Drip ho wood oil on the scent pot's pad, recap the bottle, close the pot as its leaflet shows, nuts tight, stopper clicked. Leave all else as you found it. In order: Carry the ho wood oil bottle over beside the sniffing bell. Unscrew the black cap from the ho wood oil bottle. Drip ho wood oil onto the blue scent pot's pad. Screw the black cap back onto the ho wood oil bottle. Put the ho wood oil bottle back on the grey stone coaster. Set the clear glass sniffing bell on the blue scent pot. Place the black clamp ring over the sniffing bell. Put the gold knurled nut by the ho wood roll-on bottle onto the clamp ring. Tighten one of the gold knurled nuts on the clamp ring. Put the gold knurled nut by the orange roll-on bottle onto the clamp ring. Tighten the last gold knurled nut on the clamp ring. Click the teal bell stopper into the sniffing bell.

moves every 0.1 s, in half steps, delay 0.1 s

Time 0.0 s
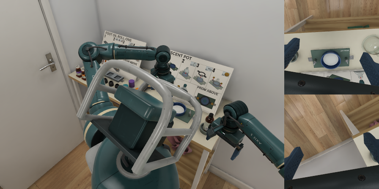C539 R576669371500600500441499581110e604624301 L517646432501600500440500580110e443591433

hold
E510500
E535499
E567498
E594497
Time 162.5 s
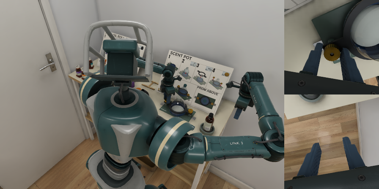C539 R614670419500600500560500580040e602630346 L534699479500600500538500407033e462634503

L500498498500388502500
L500500500500388502500e500498500
L500500500500388502500
L500500500500390502500
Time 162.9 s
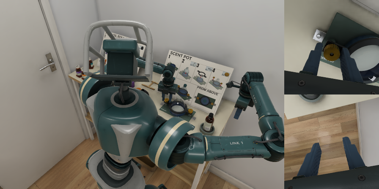C539 R614670419500600500560500580040e602630346 L534699479500600500595500468033e462633503

Re500500502 L500500500500390502500e502498500
L500500500500388502500
L500500500500390502500
L500500500500388502500e500498500
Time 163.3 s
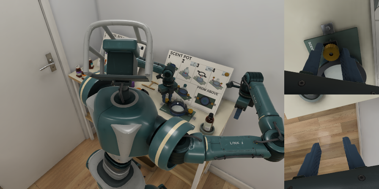C539 R614670419500600500560500580040e602630346 L534699479500600500587500550033e462633503

L500500500500388502500
L500500500500390502500
Re500500502 L500502500500390502500e500498500
L500500500500388500500
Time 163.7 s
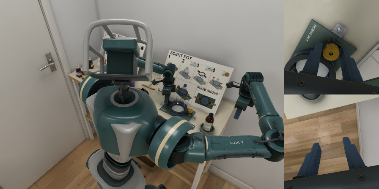C539 R614670419500600500560500580040e602629346 L534699479500600500519500598033e462634503

L500500500500388500500
Re500502500 L500500500500388502500e500496500
L500500500500390502500
L500498500500402502484
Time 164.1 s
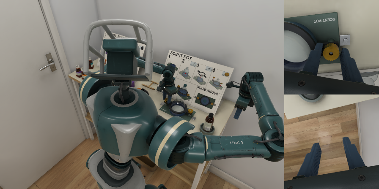C539 R614670419500600500560500580040e602629346 L534699479500600500438500578033e462633503

L500500500498442500500
L500500500500482500500
hold
L500500500500510500500
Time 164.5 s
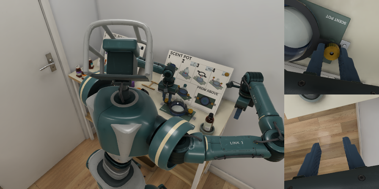C539 R614670419500600500560500580040e602629346 L534699479500600500414500551026e463633503

L500500500500548498500e498496500
L500500500500586498500
L500500500500602498500
Re500502500 L500500500500602498500e498498500
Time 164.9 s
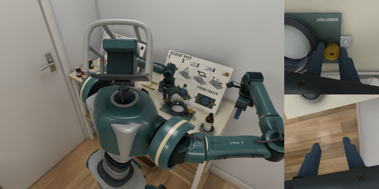C539 R614670419500600500560500580040e602629346 L534699479499600500445499583026e463633503

L500500500498602498500
L498500502498604498500
L498500502498602498500e496500500
L498500502498604498500
